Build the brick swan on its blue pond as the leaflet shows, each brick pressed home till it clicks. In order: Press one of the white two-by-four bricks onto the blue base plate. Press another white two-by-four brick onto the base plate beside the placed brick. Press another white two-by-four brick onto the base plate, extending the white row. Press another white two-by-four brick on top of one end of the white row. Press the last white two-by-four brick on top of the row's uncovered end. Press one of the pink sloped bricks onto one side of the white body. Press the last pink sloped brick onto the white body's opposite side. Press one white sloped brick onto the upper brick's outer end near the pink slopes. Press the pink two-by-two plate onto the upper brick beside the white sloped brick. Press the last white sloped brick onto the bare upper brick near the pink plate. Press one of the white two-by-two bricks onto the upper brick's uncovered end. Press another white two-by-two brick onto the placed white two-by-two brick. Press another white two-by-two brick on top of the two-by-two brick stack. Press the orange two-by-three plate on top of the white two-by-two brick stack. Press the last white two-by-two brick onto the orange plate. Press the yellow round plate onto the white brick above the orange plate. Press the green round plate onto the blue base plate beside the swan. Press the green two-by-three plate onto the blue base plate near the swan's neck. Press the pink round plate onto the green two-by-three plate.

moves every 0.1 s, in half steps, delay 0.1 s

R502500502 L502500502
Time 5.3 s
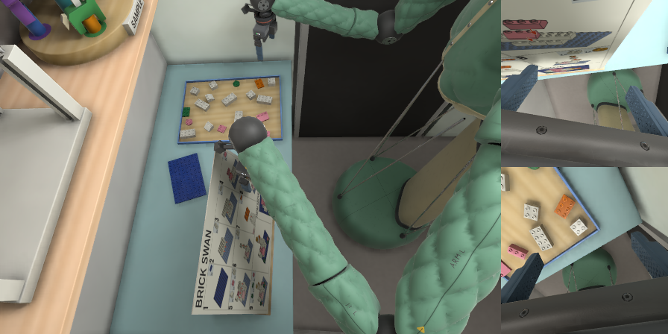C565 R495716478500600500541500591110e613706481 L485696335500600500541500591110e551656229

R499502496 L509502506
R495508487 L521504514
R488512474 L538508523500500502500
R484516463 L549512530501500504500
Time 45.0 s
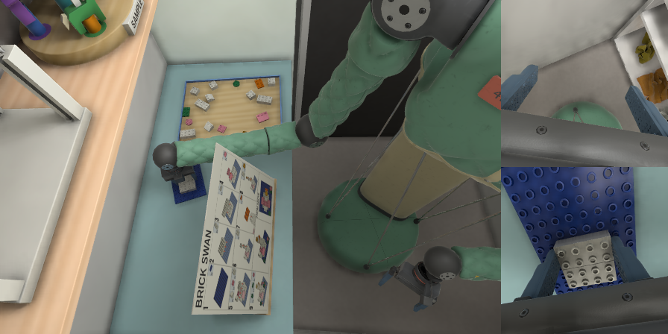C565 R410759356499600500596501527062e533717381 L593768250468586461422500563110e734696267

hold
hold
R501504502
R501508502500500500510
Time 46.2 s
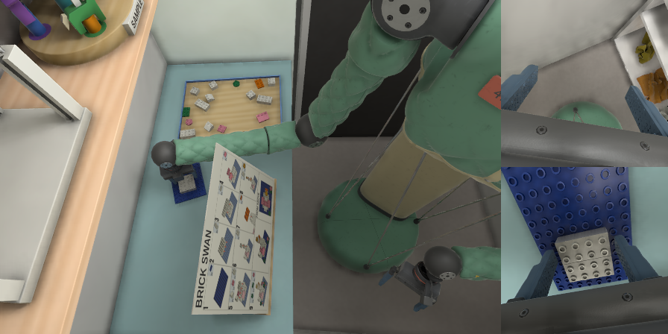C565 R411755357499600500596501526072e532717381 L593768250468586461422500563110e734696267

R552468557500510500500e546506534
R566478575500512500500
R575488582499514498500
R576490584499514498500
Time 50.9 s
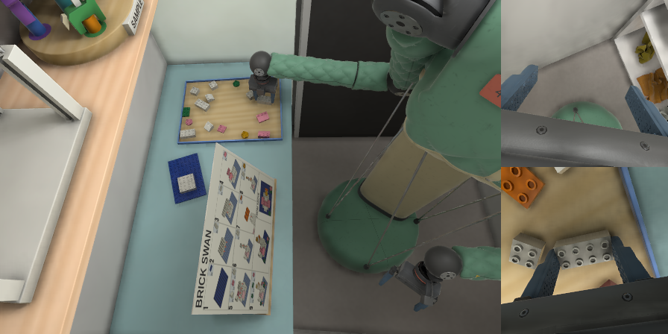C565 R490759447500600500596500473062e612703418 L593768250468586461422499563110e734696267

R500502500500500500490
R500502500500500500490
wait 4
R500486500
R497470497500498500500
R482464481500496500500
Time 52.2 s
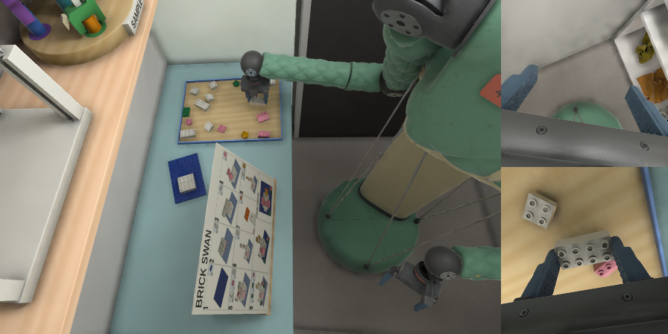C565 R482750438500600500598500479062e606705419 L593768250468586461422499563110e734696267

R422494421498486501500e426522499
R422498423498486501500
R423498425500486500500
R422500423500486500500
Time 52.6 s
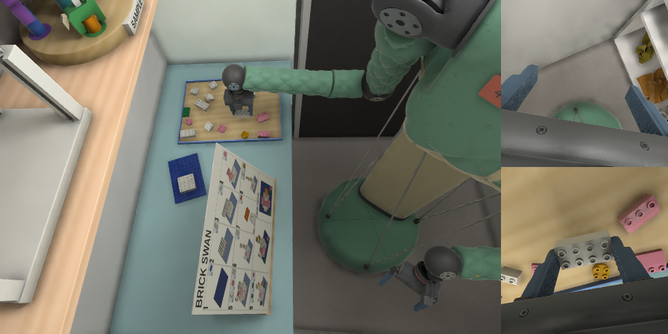C565 R465749423500600500599500489062e591709419 L593768250468586461422500563110e734696267

R424500422500484500500
R425502424498484501500e422510488
R422502421499486503500e418508487
R425504424501486502500
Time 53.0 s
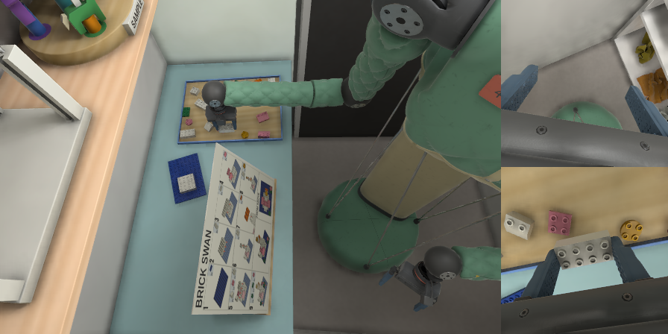C565 R449749406501600499600499500062e574713416 L593768250468586461422500563110e734696267

R424504422500486500500
R422504423498486501500
R422504423498486501500
R426506426500486500500e419500474
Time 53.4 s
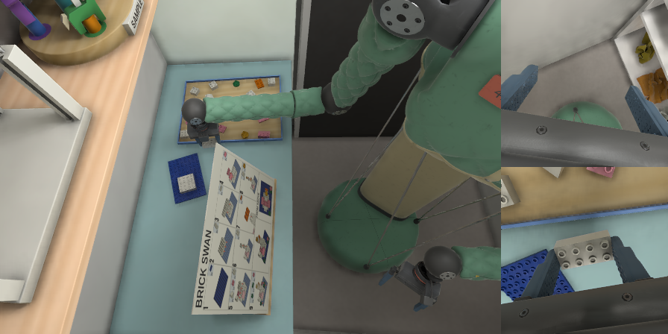C565 R433750390500600499599500510062e557715411 L593768250468586461422500563110e734696267

R425506424501486502500e417496475
R425508424499486503500
R432510430498486501500
R442512439498488501500
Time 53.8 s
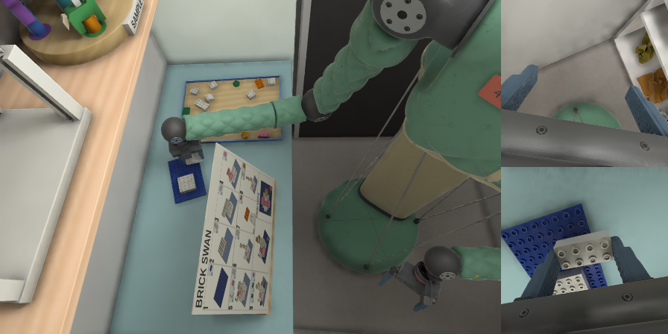C565 R417751374500600500598500520062e539714404 L593768250468586461422500563110e734696267

R452514448500490500500
R471518471501494502500
R488520485
R499516498
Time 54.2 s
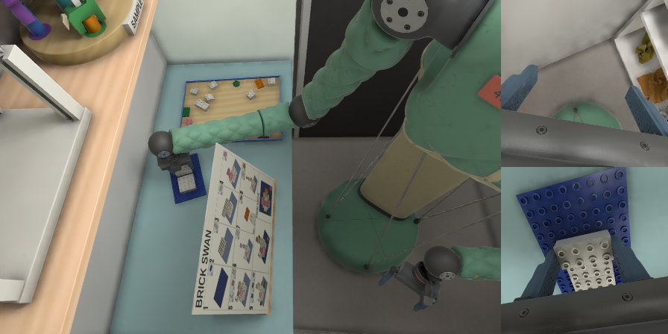C565 R408755365500600500596500526062e528713398 L593768250468586461422500563110e734696267

hold
hold
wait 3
R503498503
hold
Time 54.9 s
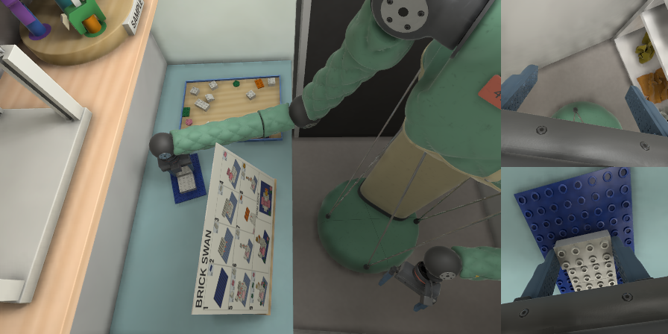C565 R407756365500600500597500526062e528713398 L593768250468586461422500563110e734696267

hold
hold
R505506496
R505510491
R503510492
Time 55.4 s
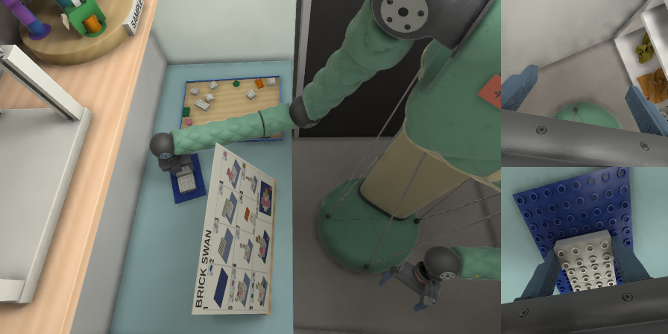C565 R408757364500600500597500526062e528713398 L593768250468586461422500563110e734696267

R501506497
R503506501
R503506501
R503508501
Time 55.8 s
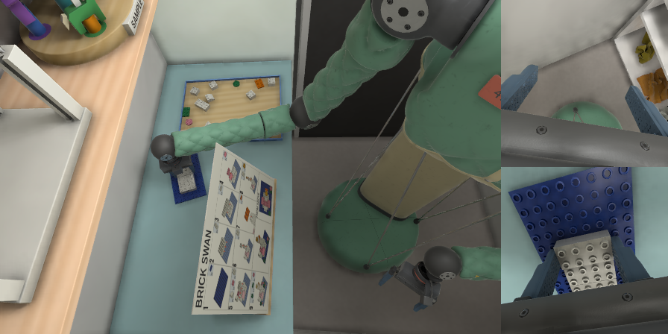C565 R408758364500600500597500526062e529713397 L593768250468586461422500563110e734696267

R503514501
R503518501
R503524501
R503528501
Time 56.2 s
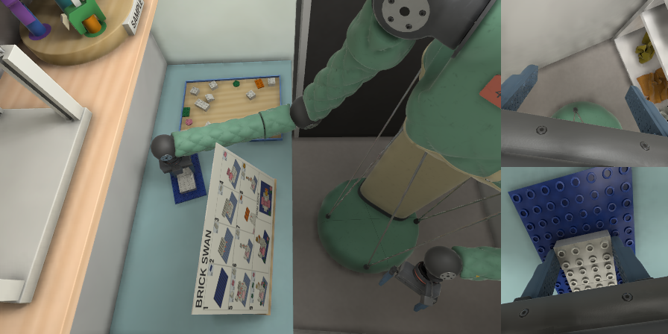C565 R408758364500600500597500526062e528713397 L593768250468586461422499563110e734696267

R503530501
hold
hold
R503518501
R503508501e501498508
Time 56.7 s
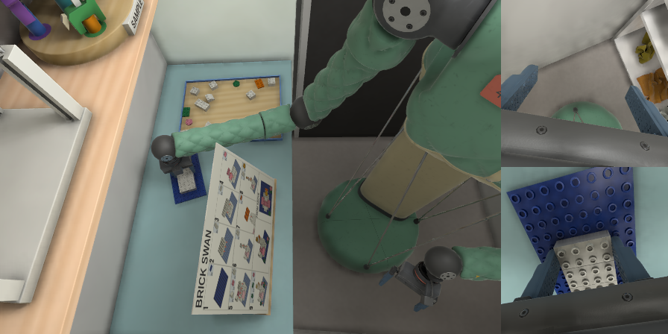C565 R408759364500600500596500526062e528713397 L594768250468586461422499563110e734696267

R503500501e499498509
R503494503
hold
R503494501
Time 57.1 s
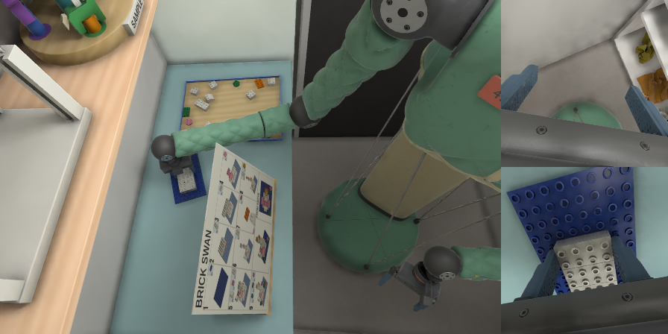C565 R408758364500600500597500526062e528713398 L593768250468586461422500563110e734696267

hold
hold
R500504500
R500508500500500500510
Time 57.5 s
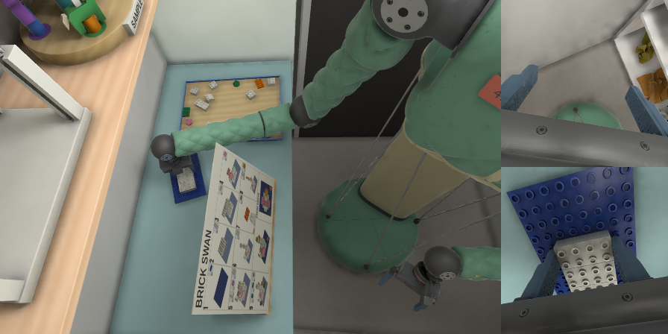C565 R408758364500600500597500526062e528713398 L593768250468586461422500563110e734696267

R503508501
hold
hold
R502496499
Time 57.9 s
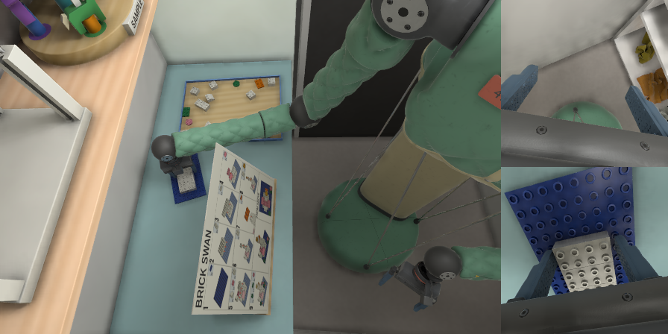C565 R408759364500600500597500526072e528713398 L593768250468586461422500563110e734696267

R502482499
R502468506500496500500
R505466528500480500500
R508470553500460500500
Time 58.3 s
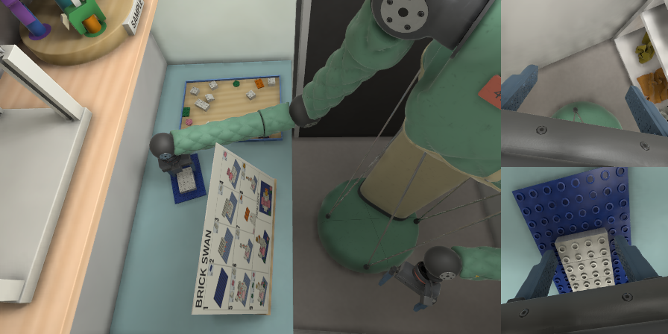C565 R408755365500600500596500529072e528713399 L593768250468586461422500563110e734696267

R512474575500442500500
R514480585498432501500
R514484591500428500500
R515486593500428500500
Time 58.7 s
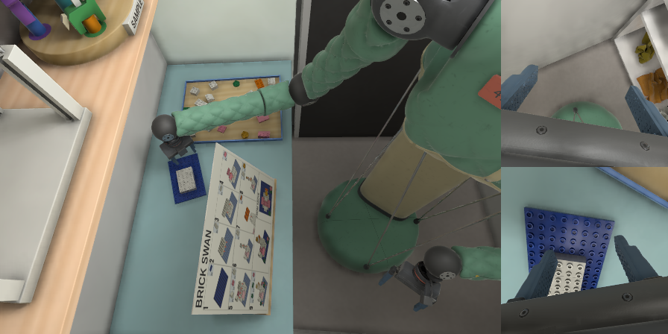C565 R410750380500600500575500566072e529707417 L593768250468586461422500563110e734696267

R516488590499428498500
R515490593500428500500
R516490595500428500500
R516490590500428500500
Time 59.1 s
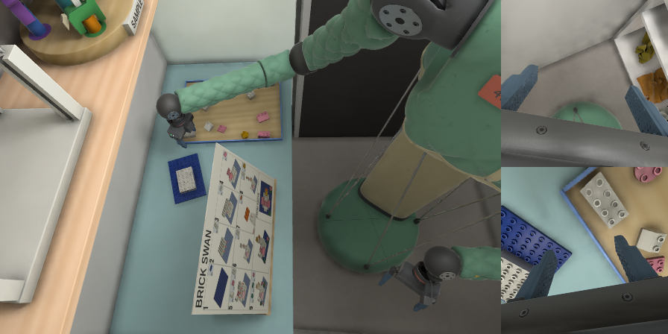C565 R413747400500600500531500595072e530695441 L593768250468586461422500563110e734696267

R516492590500428500500
R515492593500428500500
R515492593500428500500
R516494588500428500500
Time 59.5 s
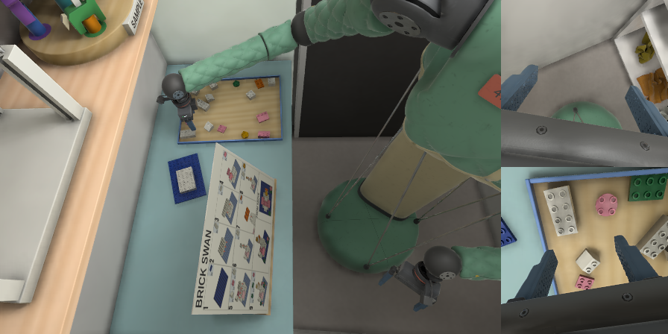C565 R416745419500600500479500598072e533680461 L593768250468586461422500563110e734696267

R515498588500428500500
R514498591500428500500
R514502580500438500500
R510504565500448500500
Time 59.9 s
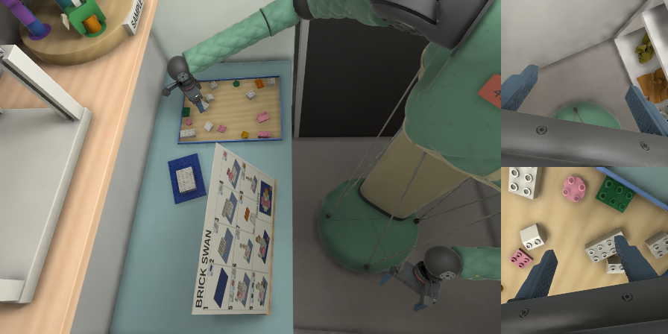C565 R419745438500600500433500575072e535665474 L593768250468586461422500563110e734696267

R509512544500464500500
R506514526501478502500
R504510511
R501504504502498499500
